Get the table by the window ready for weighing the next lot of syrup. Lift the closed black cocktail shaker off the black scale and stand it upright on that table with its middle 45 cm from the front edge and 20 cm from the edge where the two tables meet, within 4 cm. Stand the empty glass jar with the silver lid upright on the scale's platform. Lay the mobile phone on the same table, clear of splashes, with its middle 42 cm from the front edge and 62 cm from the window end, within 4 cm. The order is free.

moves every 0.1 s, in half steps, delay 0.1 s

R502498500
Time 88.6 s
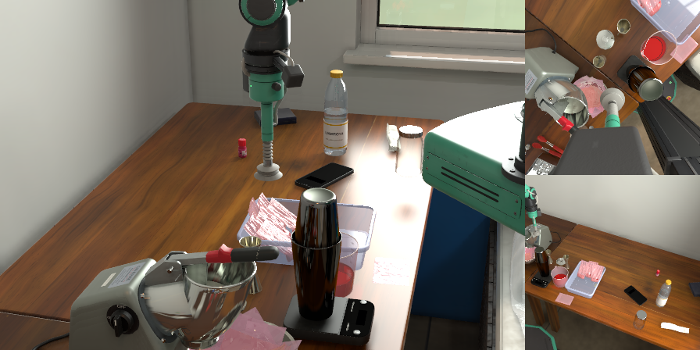C524 R498626536499600500587500549040e562509527

R508500503500494502500
R515502508500486504500
R525504511501478506500
R531506514503470506500
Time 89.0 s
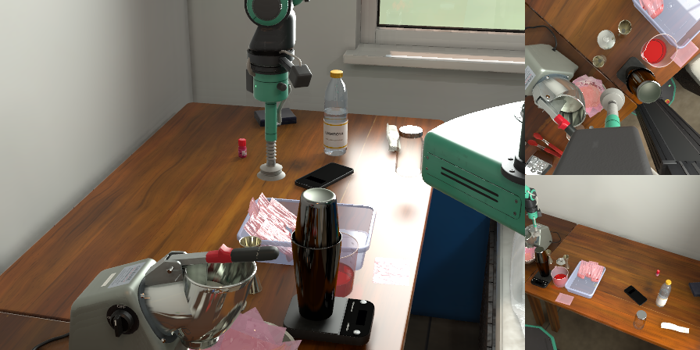C524 R500626537498600500584502555040e563509528

R532506516503466508500
R532508518503466508500
R532508518505466509500
R532508518507466509500
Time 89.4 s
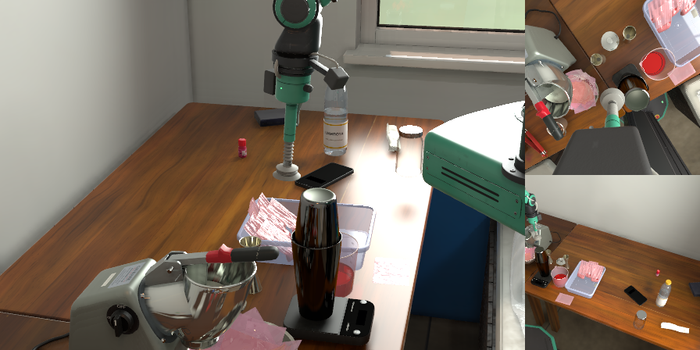C524 R507628541491600502568505574040e569506528

R534508516507466509500
R534506516507468509500
R532506518509468509500
R530506518509468507500
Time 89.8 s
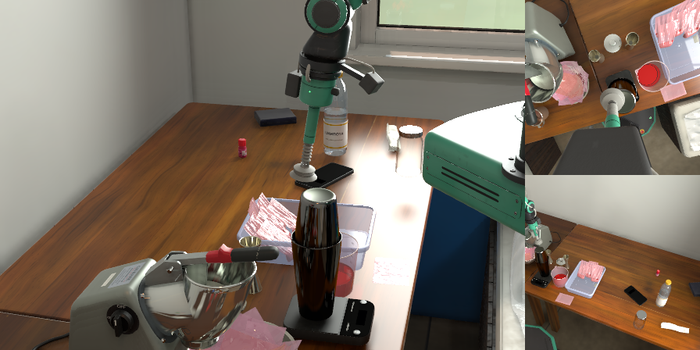C524 R513630544484599504547504588040e575503529

R529506513509472505500
R523506511507478505500
R513502508504486502500
R507500505
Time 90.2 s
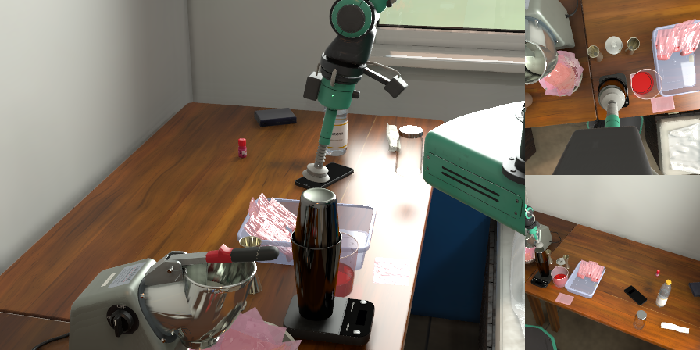C524 R518631547479598506530500595040e580502529

hold
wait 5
R504498502
hold
hold
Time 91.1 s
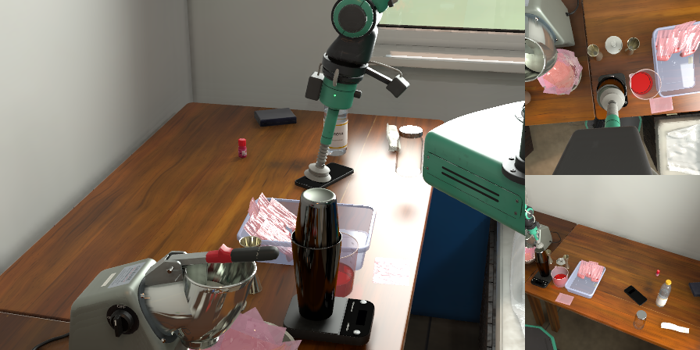C524 R519631547479598506529500596040e580502529

R502502498500500502460
R505516494500498502500
R507530489500496500500
R505532491
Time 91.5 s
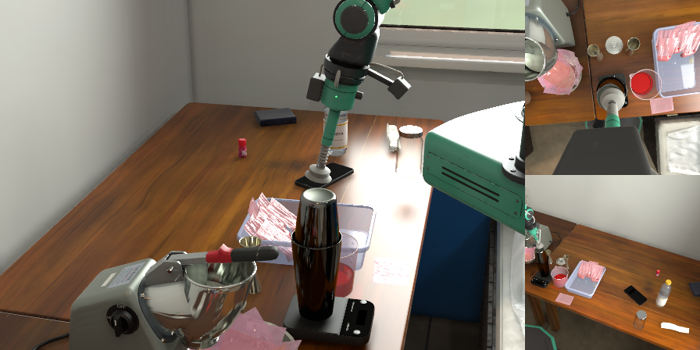C524 R519632547478597506528500596000e580502529

R500526498
R498522502
R498518502
R498510502
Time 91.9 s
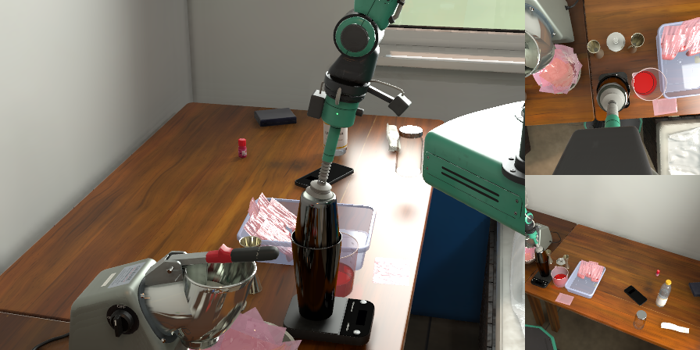C524 R519639545479598506527500596000e575505530

hold
hold
R500506504500500500500
R500506502
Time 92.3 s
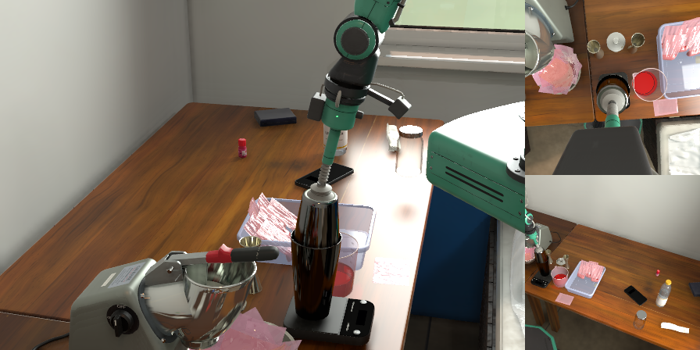C524 R519639545478597506527500596000e574506530

hold
hold
R500476502
R500442502500500500500
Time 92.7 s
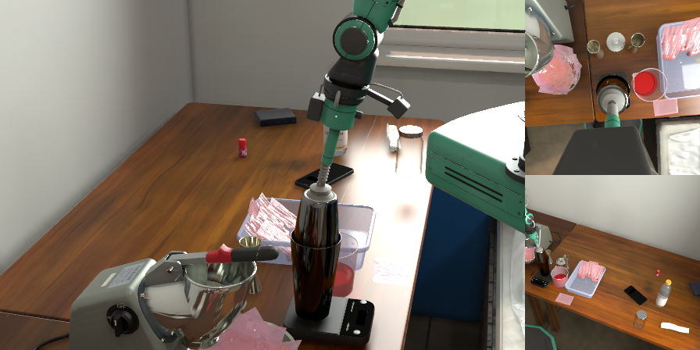C524 R519639545479598506527500596000e574506530

R493406505500500500500
R491392509
R467398526500502500500
R443420544500504502500
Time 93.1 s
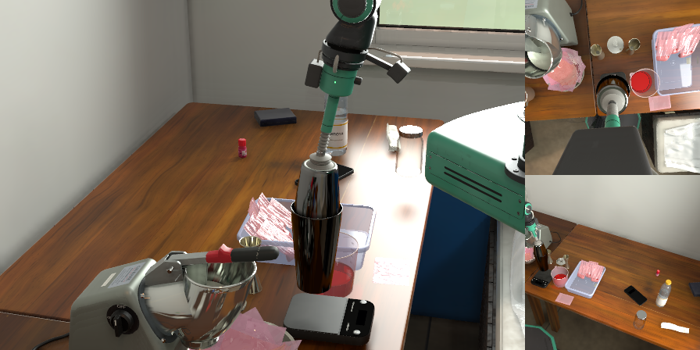C524 R518623546480598506527500596000e585500527

R421454559500506502500
R410482568502508502500
R407496572502508502500
R405498572502508504500
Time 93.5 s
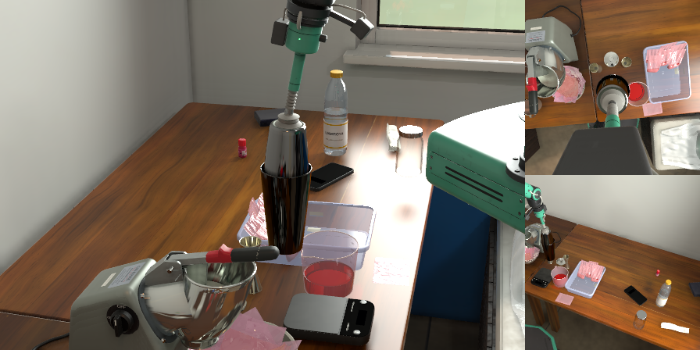C524 R507611555481598506530500595000e579501531

R407500572502508504500
R407500572504508504500
R407502572503508508500
R407504572505508511500
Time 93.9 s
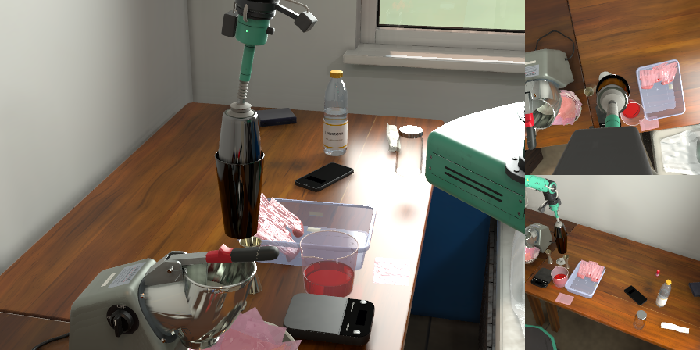C524 R487611570481598507536500593000e563511540

R410514570505506513500
R414530567507506513500
R432560551503506508500
R450590535502504502500
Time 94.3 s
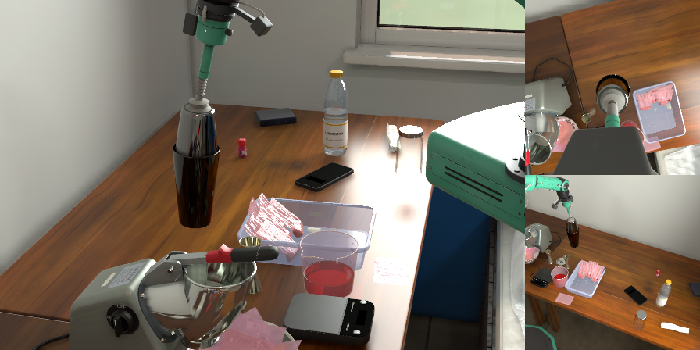C524 R466615586476596511541500591000e550524547

R468606518498500498500
R481606510498500496500
R489590507498500496500
R491568505
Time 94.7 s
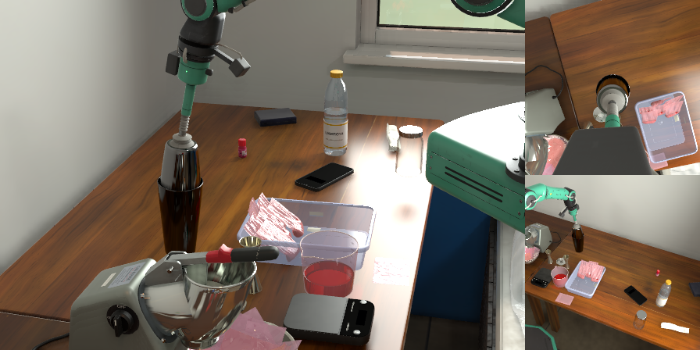C524 R459632590477597510542500591000e541542552

R494542503500500500500
R498526502
R498514500
R500514500
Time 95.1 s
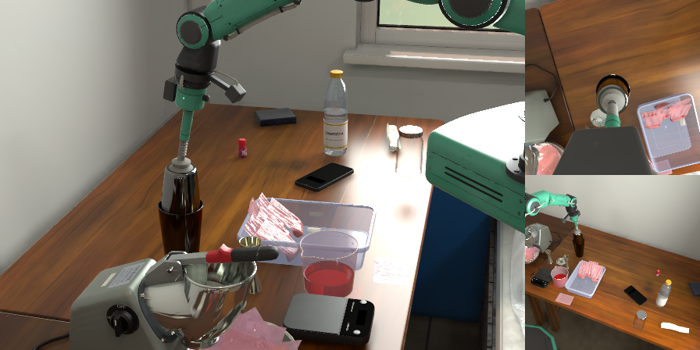C524 R458645591479597510543500590000e538550554

hold
hold
R500516500498500500530
hold
hold
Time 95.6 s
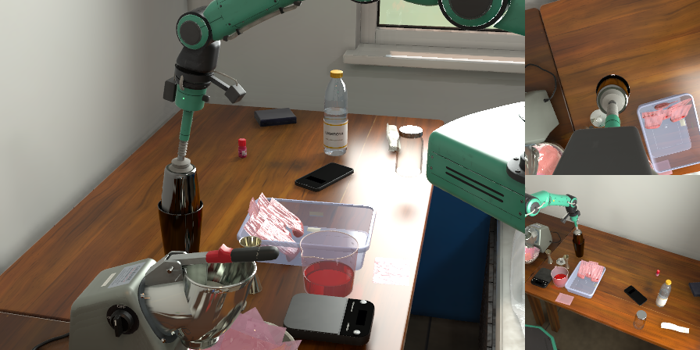C524 R458645591479597510543500590000e538551554

R500514500500500500500
R502504498
hold
R508482499502500502500
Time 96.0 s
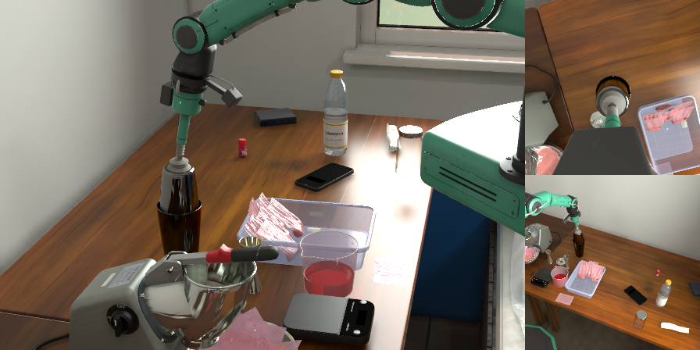C524 R456647592480598509543500590040e538550553

R504456500502500504500
R509436511503502506500
R529430527503508508500
R555448545503512506500
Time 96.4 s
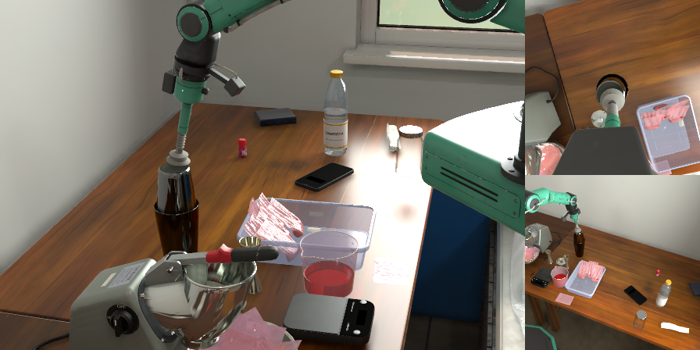C524 R457639592477597511543500590040e541544553

R576474561502516504500
R587494570502518502500
R590502575502520502500
R590502573504520502500
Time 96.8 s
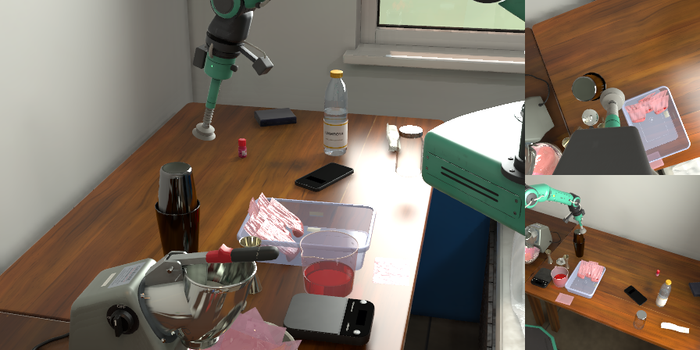C524 R471633605475596515553501585040e550532557

R590502573504520502500
R591500571504520502500
R590500573504520502500
R590502573504520502500
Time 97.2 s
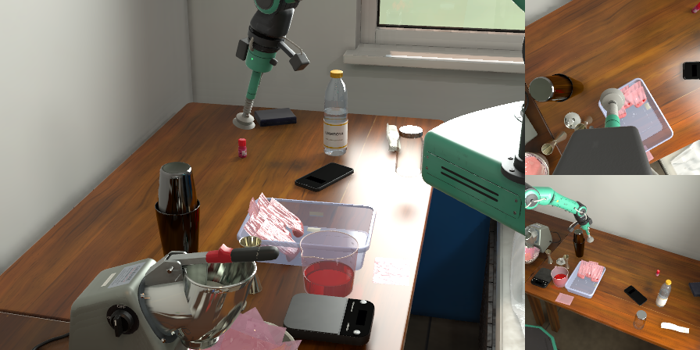C524 R490634620475595521564500576040e559527562

R588502572502520502500
R588502572502520502500
R590502573504520502500
R590502573506520501500
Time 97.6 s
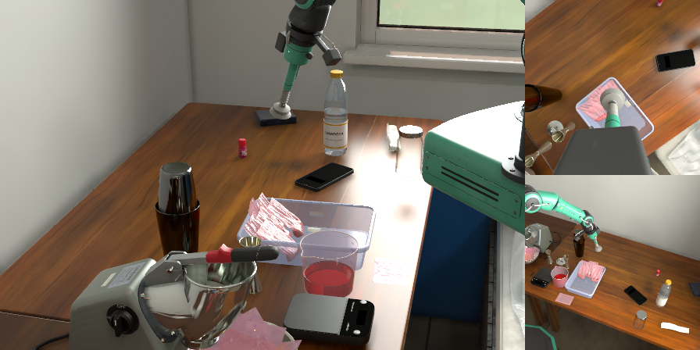C524 R508634636476594525575501566040e567526568

R588502572504520500500
R588502572504520502500
R590502573504520502500
R590502573504520500500
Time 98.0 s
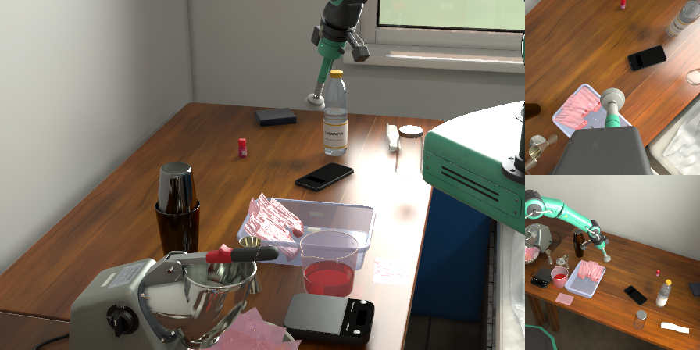C524 R527635652479593531584501555040e575527574

R588502572504520500500
R588502572506520503500
R590502573506520503500
R590502573506520501500
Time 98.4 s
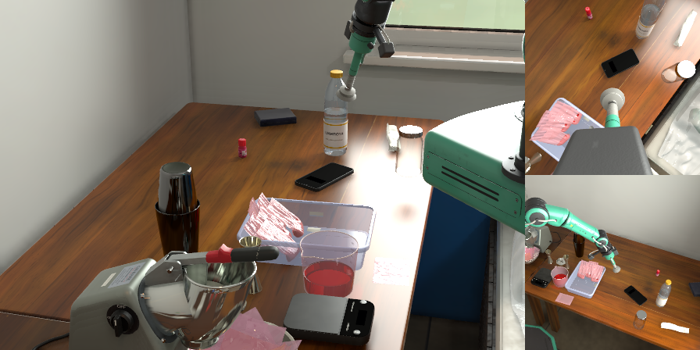C524 R543636666482592535590501544040e582531581

R588502572504520500500
R588502572504520500500
R588502572506520501500
R587502570506520501500
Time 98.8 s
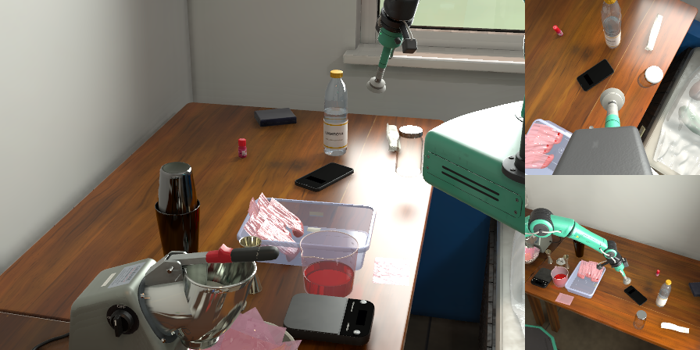C524 R564637684487591541596501529040e590538588

R583502568506520501500
R574502561504518500500
R561502549504514498500
R543500533504510498500
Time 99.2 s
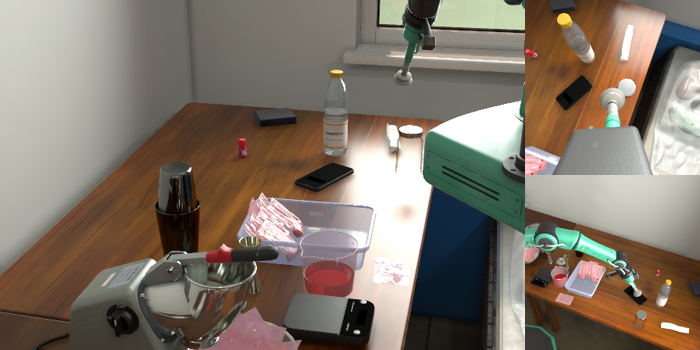C524 R579637697492589544599501517040e596548594

R521498514
hold
hold
hold
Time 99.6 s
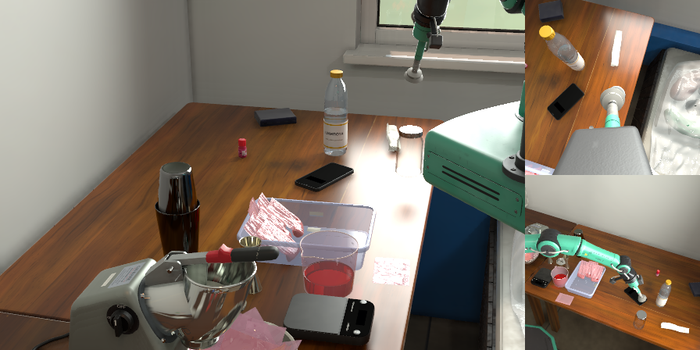C524 R587638703495589546599500511040e598552596

hold
hold
R498498496
hold
hold
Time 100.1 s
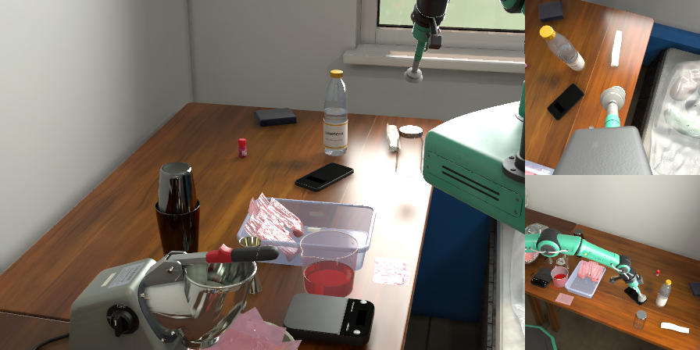C524 R586638703495588546599500511040e598552596

hold
R502502498
R502512498e500514502
R502528498e500528502
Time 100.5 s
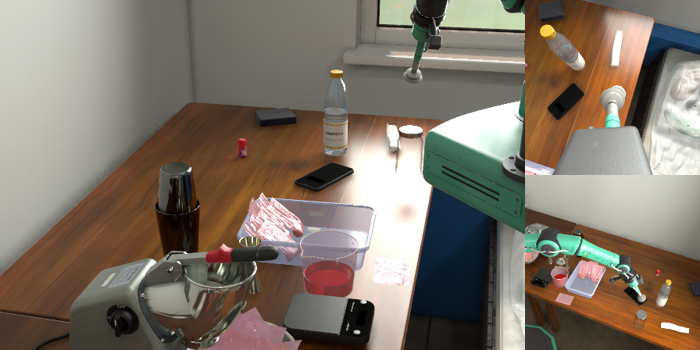C524 R586638703495588546599500511040e598552596

R500540498e500538502
R500536498e500536502
R500528498e500532500
R502528498e500534500
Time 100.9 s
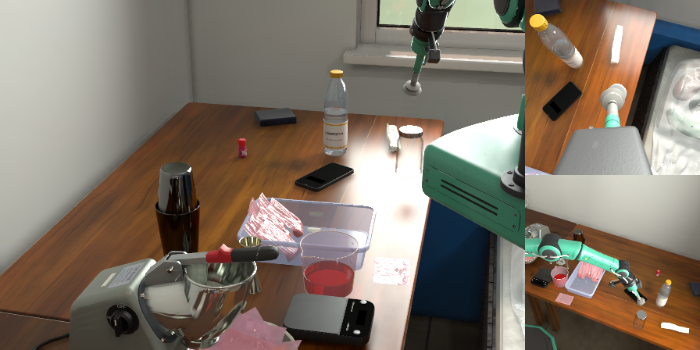C524 R586646703495589546599500511040e598559596

R502532498e500536500
R502530498e500532500
R500526498e500530500
R500530498e500534500
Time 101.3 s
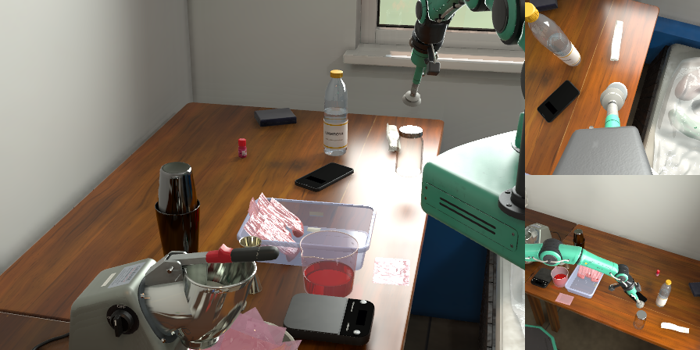C524 R586653703495588546599500511040e598565596

R500530498e500534500
R500526498e500530500
R502524498e500530500
R502524498e500530500
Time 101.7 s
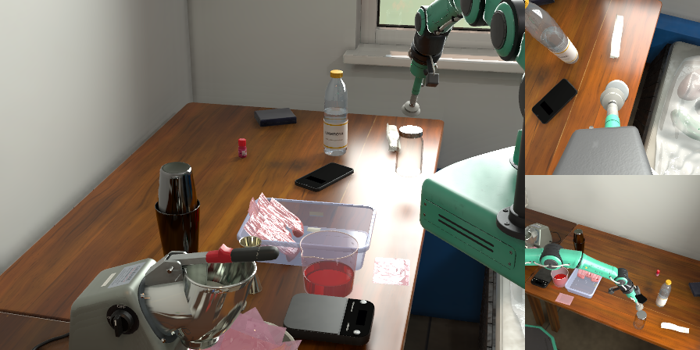C524 R586659703495588546599500511040e598572596

R502516498e500524500
Re500512500
R500498498
Re500502500
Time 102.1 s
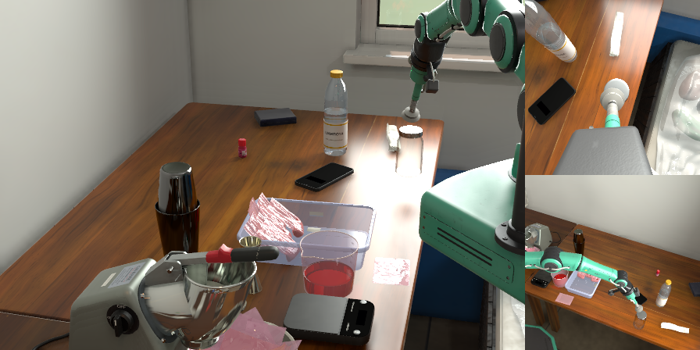C524 R586662703495588546599500511040e598576596

hold
R500500498500500500460
R505510509
R513526524500502500500
R515536528
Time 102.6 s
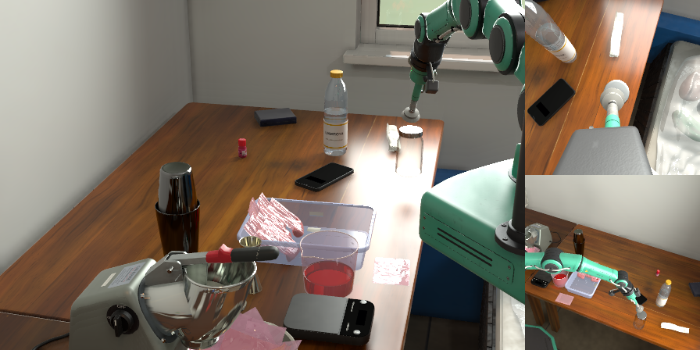C524 R587663704495589546599500511000e598578597

R509532523
R502526514
R501522508
R500514500500500500500
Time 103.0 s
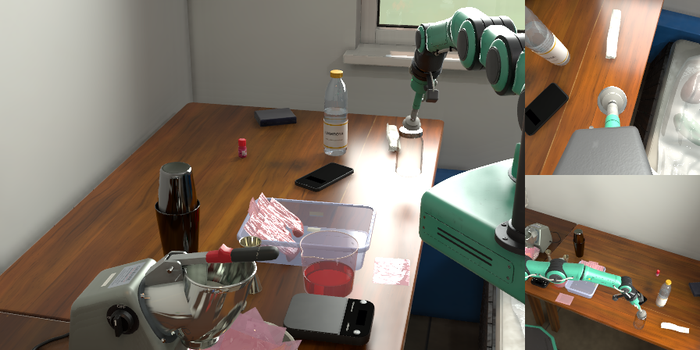C524 R588670709496589546600500510000e599592600

R501510490496500500500
R502506480492500499500
R503506472492500499500
R503504476494500501500
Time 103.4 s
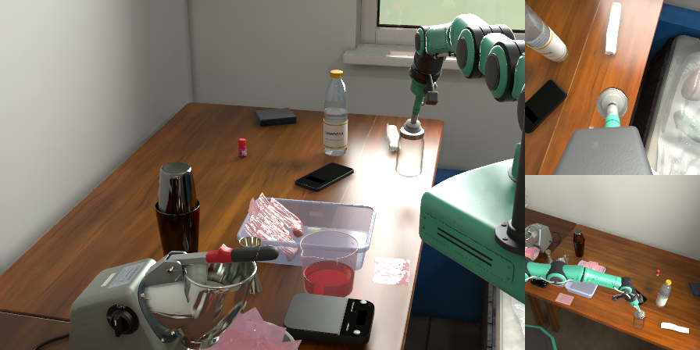C524 R588672707496590543600500510000e599596600

hold
hold
hold
hold
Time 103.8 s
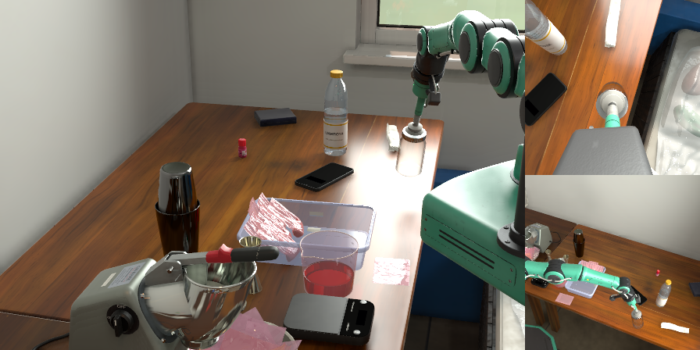C524 R589673704496591541600501510000e599594600

hold
hold
R502468500500500500500
R501436492
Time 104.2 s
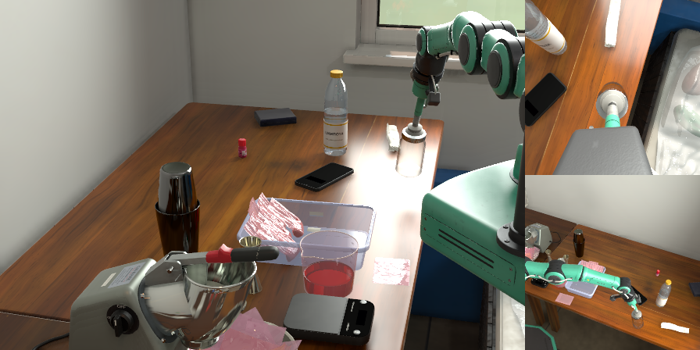C524 R589673704496591540600500510000e599595600

R500402484498500500500
R496398467496498500500
R484404448494492499500
R472424426494486499500
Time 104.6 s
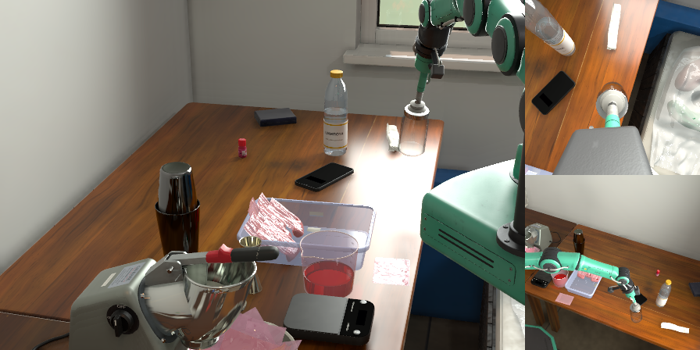C524 R588654698495592539599500511000e599576597

R460452411494482499500
R453474402494478499500
R449490398494476499500
R447492397494476499500
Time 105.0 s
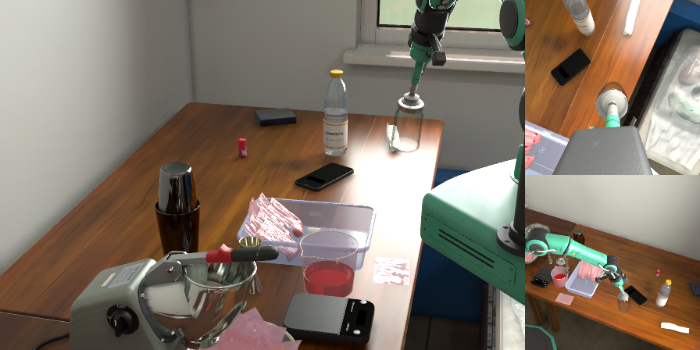C524 R580646679491594534597500525000e597554585

R447494397494476499500
R449494400494476499500
R449494398494476499500
R447492397494476497500
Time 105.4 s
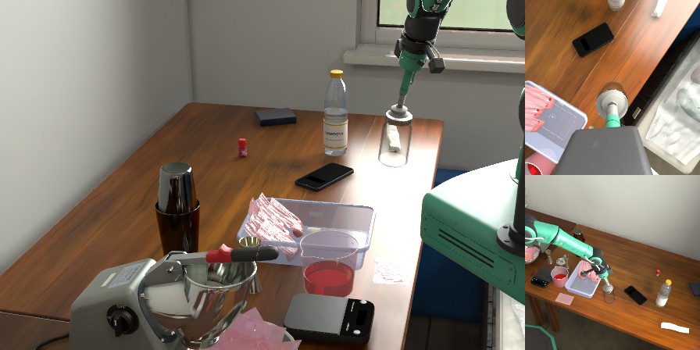C524 R569646657487595529591500541000e594542573

R447492397494476497500
R449494398494476497500
R449494398496476500500
R449496398496476500500
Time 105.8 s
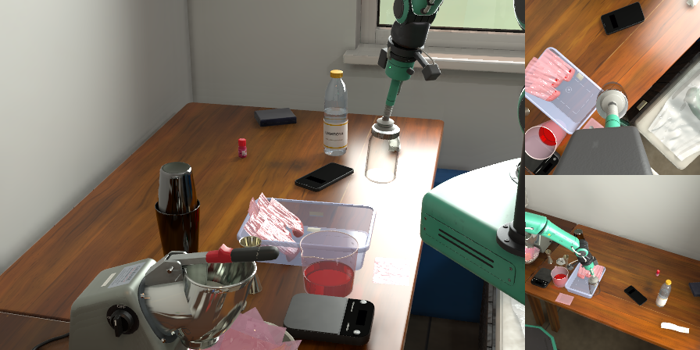C524 R558645635485596524583499556000e591534561

R449494398494476497500
R449494398494474497500
R449494400496474498500
R449494398496476498500
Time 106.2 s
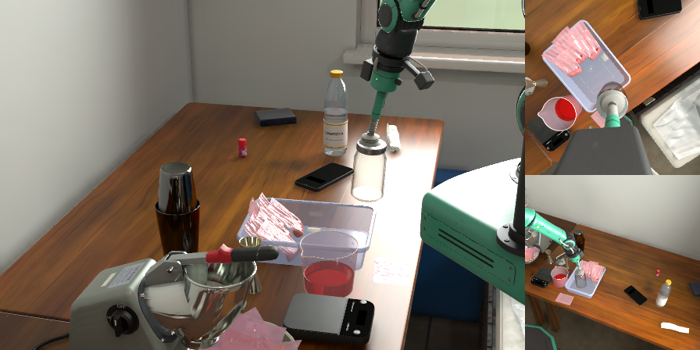C524 R549645616484597519574499568000e590529550

R449494398494476497500
R449494398494476497500
R449494398494476497500
R449494398496476498500
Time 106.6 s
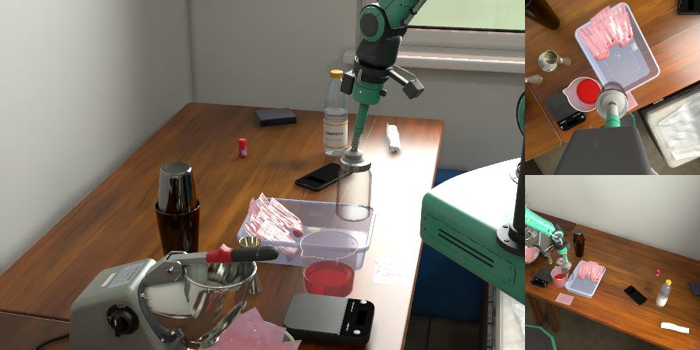C524 R538645594484598514561499579000e589526541

R449494398496476500500
R449494398496476498500
R449494398496476498500
R449496398496476498500
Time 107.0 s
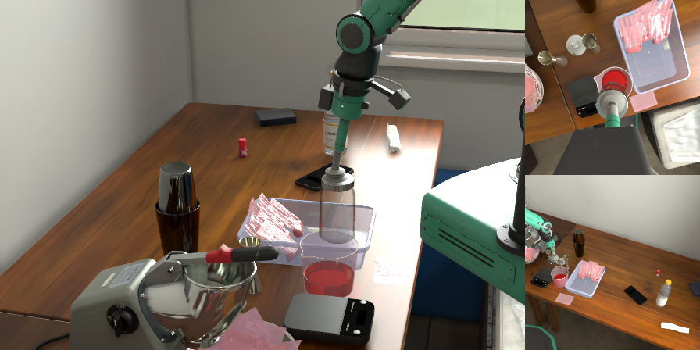C524 R526644570485598509544499590000e587525534

R451506400496476498500
R454522408496478500500
R469558436498486504500
R484586466499492506500
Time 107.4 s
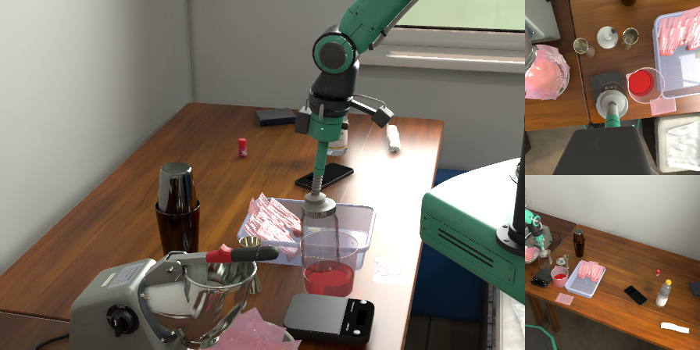C524 R517647551487599506531499595000e582526529

R495588489499496506500
R498570498
R500548502500500504500
R500530502
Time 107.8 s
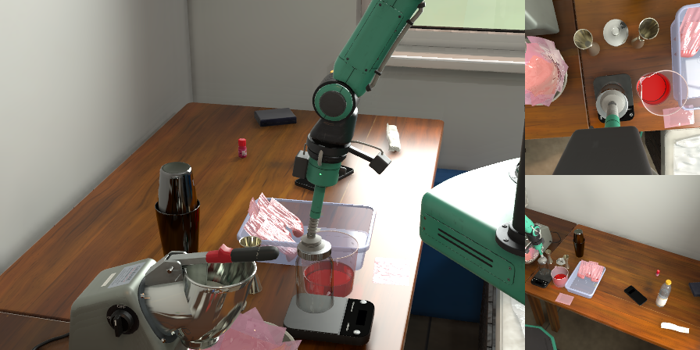C524 R515665547484599505527500596000e571532531

R500512502
hold
hold
R500500502
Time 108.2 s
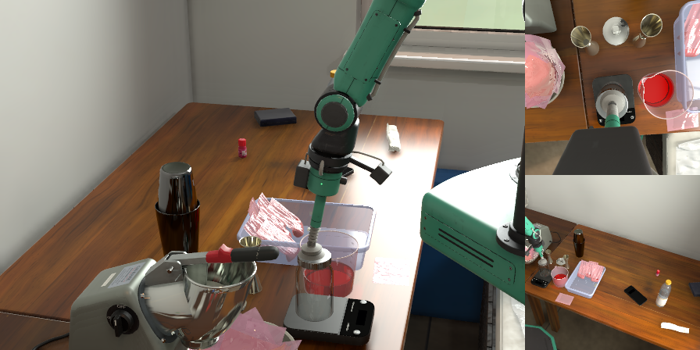C524 R515668547483598505528500596000e568535532

R500502502
R500506502
R500500502
hold
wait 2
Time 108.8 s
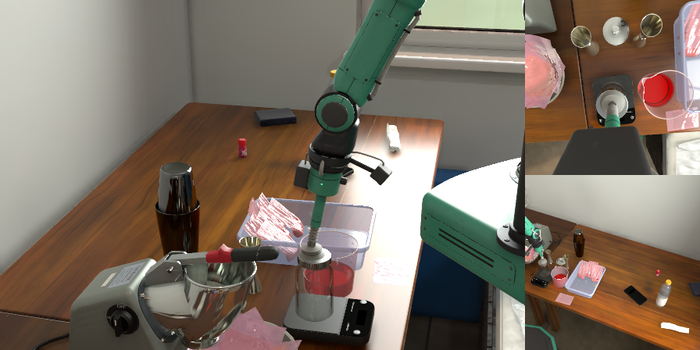C524 R515668547483598505528500596000e568535532

hold
hold
R500500502500500502530
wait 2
R500500502500500500500
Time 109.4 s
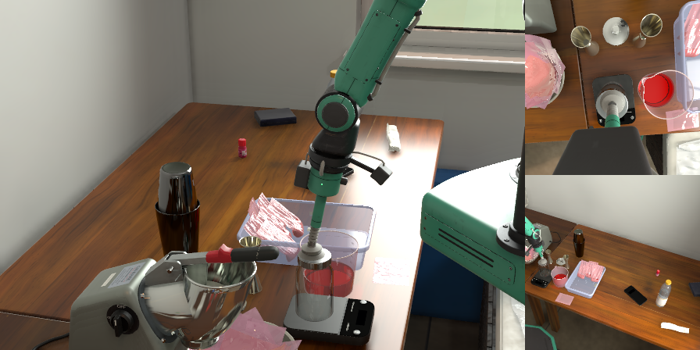C524 R515668547483598505528500596040e568535532

R500488502
R500460502
R501434508
R505424527502500502500
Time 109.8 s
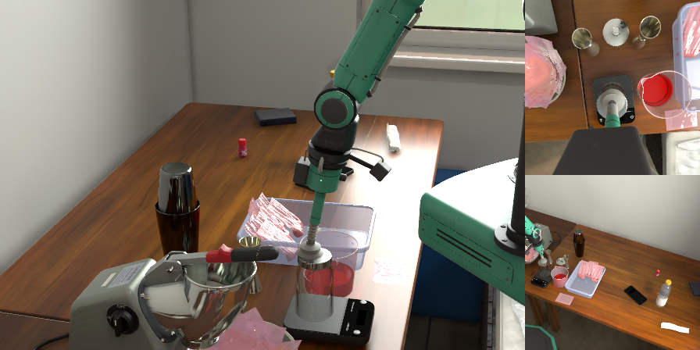C524 R515665547483598505528500596040e571533531

R508432555
R508460585504502504500
R510484606506502505500
R511496614507502505500
